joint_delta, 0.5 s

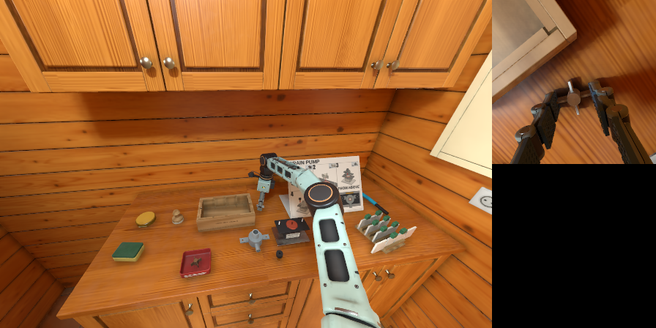R joints 15 77 66 47 -60 79 -53, 710 97 27, 2 9 -100, 98 -17 0, 42. Torso joints 398. Base. Camera 11 140 661, 88 5 -48, 6 -100 0

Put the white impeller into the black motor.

R544446515571516513616491 T502 B500500500
